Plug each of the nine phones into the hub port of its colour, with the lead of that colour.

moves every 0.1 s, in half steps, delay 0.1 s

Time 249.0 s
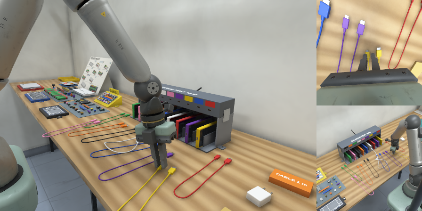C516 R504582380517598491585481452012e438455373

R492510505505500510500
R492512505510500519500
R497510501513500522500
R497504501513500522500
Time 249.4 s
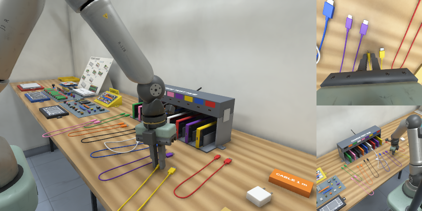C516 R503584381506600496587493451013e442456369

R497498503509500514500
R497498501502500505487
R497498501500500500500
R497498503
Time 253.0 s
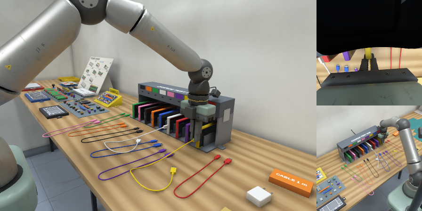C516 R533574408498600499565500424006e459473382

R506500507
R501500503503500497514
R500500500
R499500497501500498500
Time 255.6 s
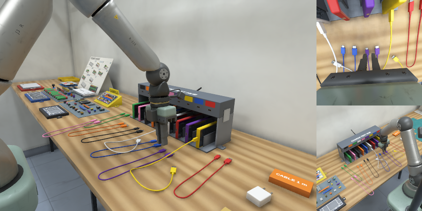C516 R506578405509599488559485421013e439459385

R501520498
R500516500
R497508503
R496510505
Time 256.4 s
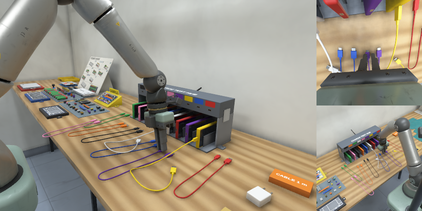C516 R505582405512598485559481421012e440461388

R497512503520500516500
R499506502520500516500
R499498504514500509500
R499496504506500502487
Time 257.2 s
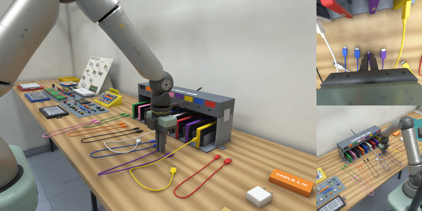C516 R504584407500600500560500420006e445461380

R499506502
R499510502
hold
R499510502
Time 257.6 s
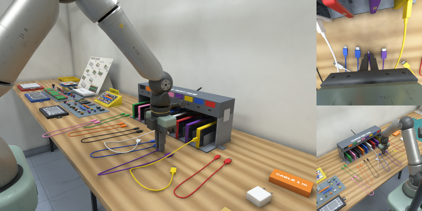C516 R503584407500600500560500420006e445461381

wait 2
R501486503
R505462504500498500500
R521450506500496500500
R541460511500494500500
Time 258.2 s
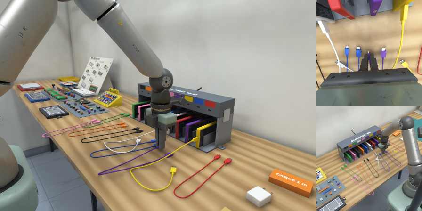C516 R504580408500600500561500420006e444460380

R563478520499492502500
R572494525500492500500
R562502524
R542502518
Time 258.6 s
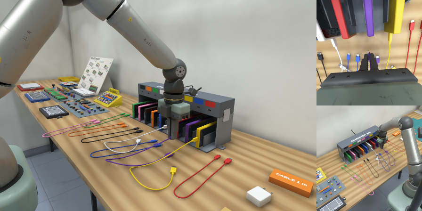C516 R518574413500600500565500424006e451465382

R520500510500500500500
hold
hold
R500500500
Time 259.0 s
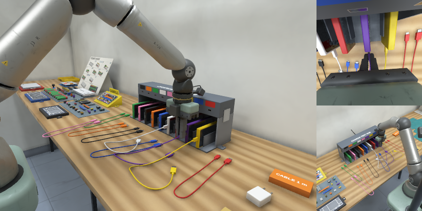C516 R522575414500600500565500424006e452467383

R501500503
R507500505
R510500508
R510502508
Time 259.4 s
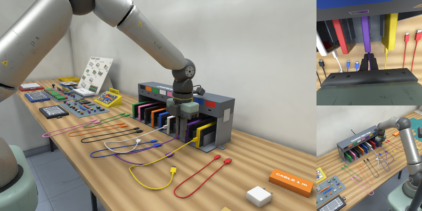C516 R522574415500600500565500424006e453468383

R510500508
R510500508
R511500511
R515500512
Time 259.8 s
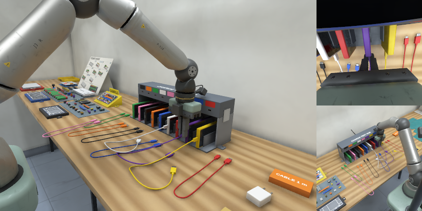C516 R524575417499600500565500424006e454469384

R518500515
R520500516
hold
hold
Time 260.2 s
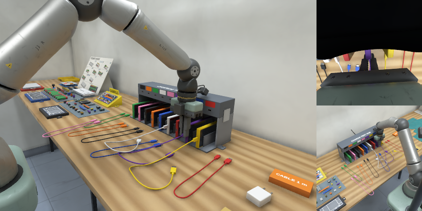C516 R525574417498600499565500424006e456471385

R506500507
R501500503504500495514
R500500500
hold
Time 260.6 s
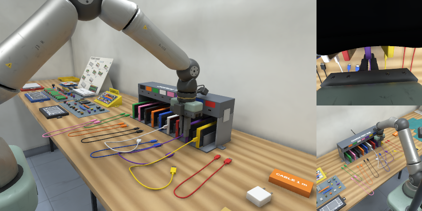C516 R525574418499600500565500424019e455470385

R500500500500500500500
hold
hold
hold
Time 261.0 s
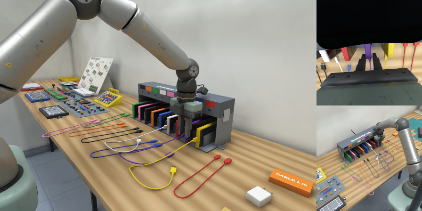C516 R525574418500600500565500424020e455470384

R498484493
R498470484
R508474469
R522490453500498500493
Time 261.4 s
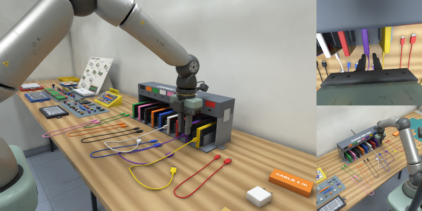C516 R526570414500600500565500424020e453467382

R535500436500496500500
R541500426500496500500
R544502435
R546502453500496500500
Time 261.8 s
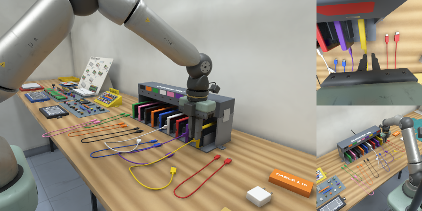C516 R533570401500600500567500426013e456468377

R560500478
R571500493500496500500
R564502501
R544500502498498499500
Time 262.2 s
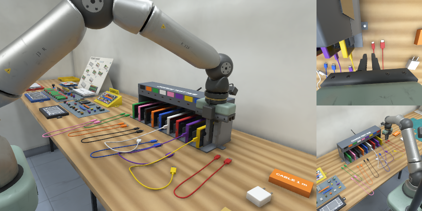C516 R546570397499600500569501428013e464476375

R523500502
R508500501
hold
R500500500
R498504499502500501500
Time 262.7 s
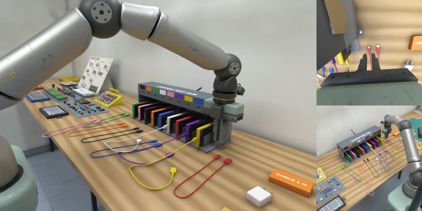C516 R551570397500600500569500428013e469481376

R494512498510498508500
R491524495516498515500
R493536497517496517500
R493540502516496515500
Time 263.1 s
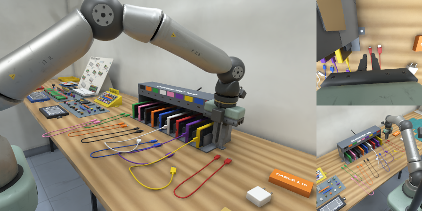C516 R550573396494600506570508429013e471483373

R497540503511498511500
R500534500
R499524502
R500516500
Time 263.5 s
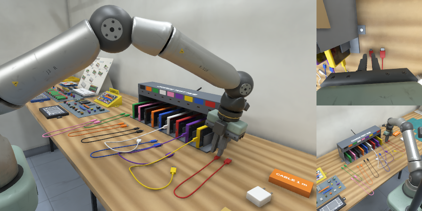C516 R549581397486598513570519431013e476489370

R503510497
R504510495
R504510495
R507510494498500499500
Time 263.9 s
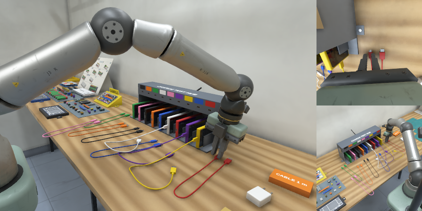C516 R549582396486598513570519431012e476490369

R507512492492500493500
R505512493486500486500
R501508498483500483500
R503498499484500481500
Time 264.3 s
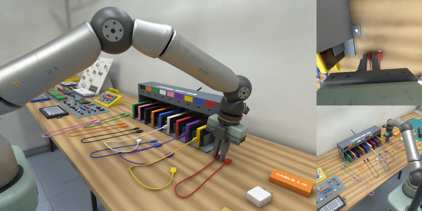C516 R550584395491599508571512431013e475489371

R503498499488500487500
R503498499495500496487
R503498497
R504498495
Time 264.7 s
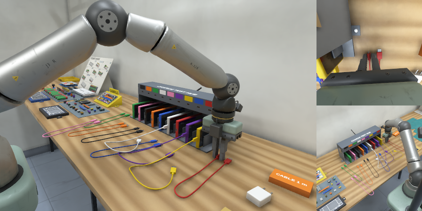C516 R551584395500600500572500430007e472485375

hold
R501502498
R501506498
R501510498
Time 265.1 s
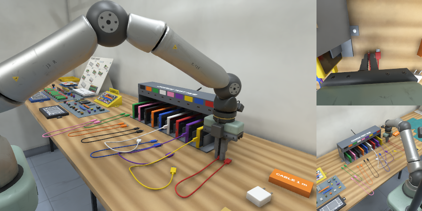C516 R551584394500600500572500430006e472486375

R500508500
hold
hold
R490482492
R479454483500502500500
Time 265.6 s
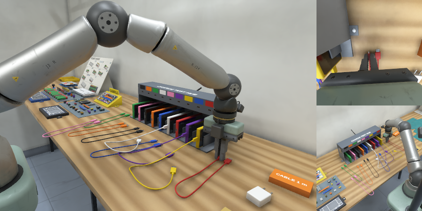C516 R551584394500600500572500430006e471484374

R462436477
R448442480500504500500
R439460509
R434478543499504502500
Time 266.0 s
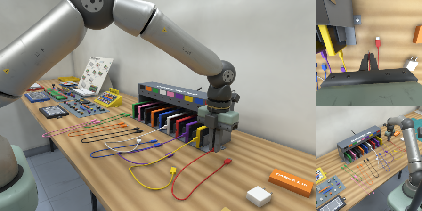C516 R544573390501600500570500429006e464474372

R431492568499506502500
R429498578500506500500
R427500584500504500500
R427502585499504502500
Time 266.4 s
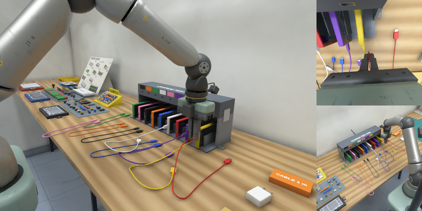C516 R529570403500600500567500426006e454466377

R433504579499504502500
R447510572500504500500
R472520551
R495526530
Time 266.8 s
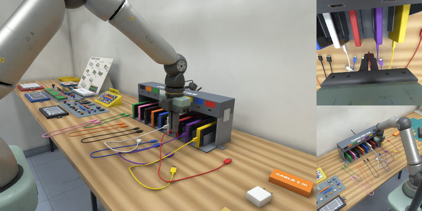C516 R514571420500600499565499424006e447463384

R503520514
hold
hold
hold
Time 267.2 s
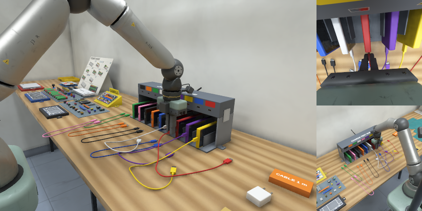C516 R513575424500600500565500424006e448465387

hold
hold
R507500503
R512500507
R512500509
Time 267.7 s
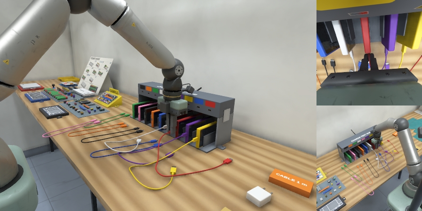C516 R514575425500600500565500424006e449466387

R510498508
R509498510
R511500511
R515500512
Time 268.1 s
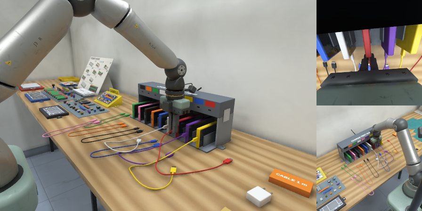C516 R516575426500600499565500424006e450467388

R517500513
hold
R514500509503500497500
hold
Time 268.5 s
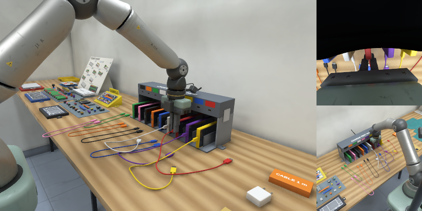C516 R517575427498600499565500424006e451469389

hold
R507500505
R502500501501500496514
R500500500
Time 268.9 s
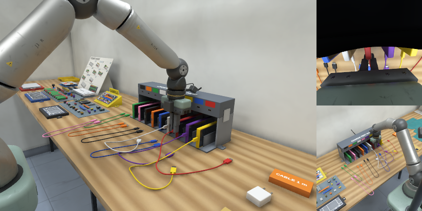C516 R517575427499600499565500424011e451469389

hold
hold
hold
hold
R493484495500504500500
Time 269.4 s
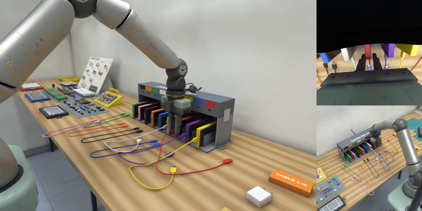C516 R517575427500600500565500424020e451468389

R485470494500508500500
R471472493501514498500
R456488496500522500493
R444496496500528500500
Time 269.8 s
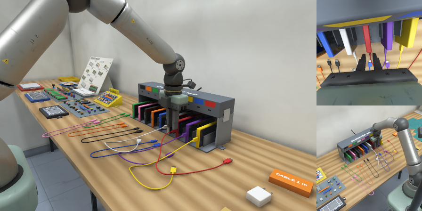C516 R512570426500600500559500419016e445463387

R441500497500530500500
R448502497500528500500
R458502499500522500500
R477500500499512502500
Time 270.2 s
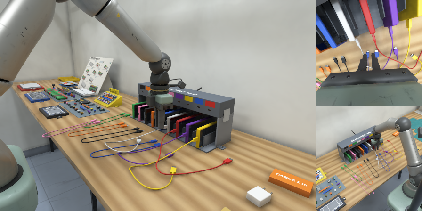C516 R502570425500600500542500409013e438459387

R492500499
R500502500500500500500
hold
hold
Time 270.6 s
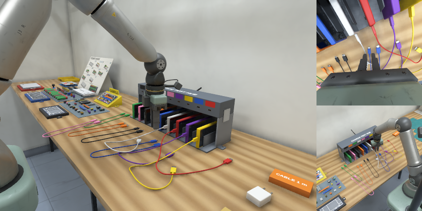C516 R499570425500600500537500407013e436458387

hold
hold
R500500500500500500487
hold
hold
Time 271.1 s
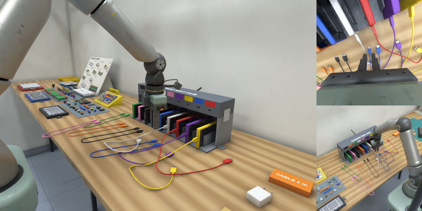C516 R499570425500600500537500407000e436458387

hold
R500502494506500502500
R498508484513498505500
R496520481519498507500
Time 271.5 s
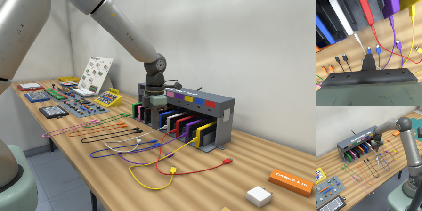C516 R498571424499600503537503407000e437458386

R497534492521498508500
R497542501519498507500
R497542503512498507500
R496532509506500502513
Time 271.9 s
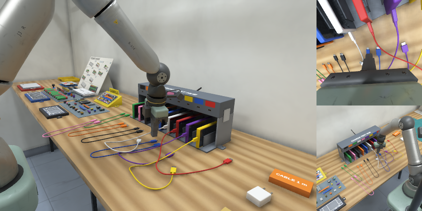C516 R498578422493598516538518409000e442459381

R494518517
R492506516500500500500
R497502507
R500504500
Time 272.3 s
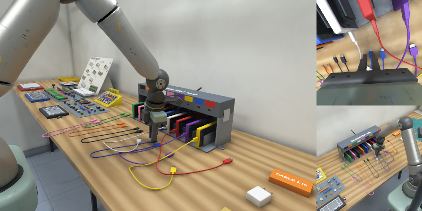C516 R496582425493598517538519409013e445461382

R500510500
R501510498
R501508496
R502508494
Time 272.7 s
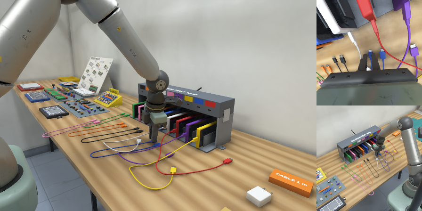C516 R497582425493598518538519410013e445461382

R503510493
R504510491494500498500
R504510491485500494500
R501510496479500492500
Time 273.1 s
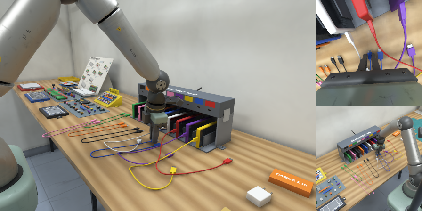C516 R497583423494599515538516409013e445461382

R501504498476500491500
R501500496479500492500
R501498498
R501498496498500499487
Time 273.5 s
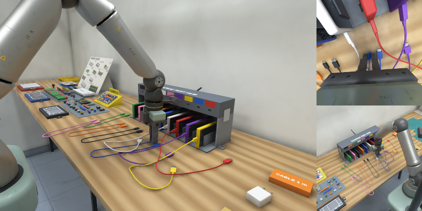C516 R497584423500600500539500408013e441462390

R502498494
hold
R501500498
R501504498
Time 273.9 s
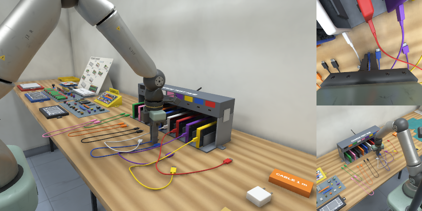C516 R498583422500600500539500408006e441462390

R501508498
R501508498
hold
hold
R500474500500496500500
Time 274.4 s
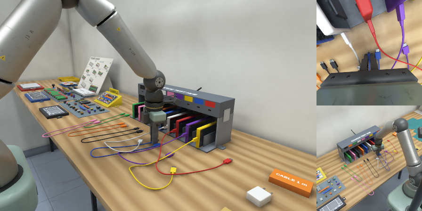C516 R498584422500600500539500408006e442462390

R500444500500490500500
R500432506500484500500
R497442518500480500500
R493464547500476500500
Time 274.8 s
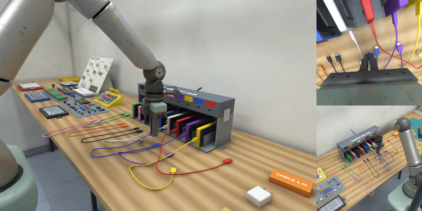C516 R498575422500600500545500411006e438459387

R490486571500474500500
R493504581500476500500
R496512573500480500500
R504522551500488500500
